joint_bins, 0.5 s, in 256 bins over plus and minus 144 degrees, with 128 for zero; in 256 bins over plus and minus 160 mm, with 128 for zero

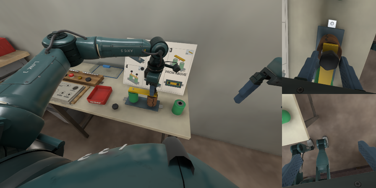R joints 119 63 -96 116 -69 102 -125, 373 -267 247, -1 0 -100, 0 -100 0, 110. L joints 96 23 -95 92 -85 87 -26, 471 62 121, 0 -1 -100, -100 7 0, 41. Torso joints 389. Base. Head 16 46. Camera 107 22 468, 67 19 -72, 27 -96 0

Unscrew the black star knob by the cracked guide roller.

128 128 128 128 128 128 128 255 127 128 129 128 127 128 75 95 129 128 128 128 128 128
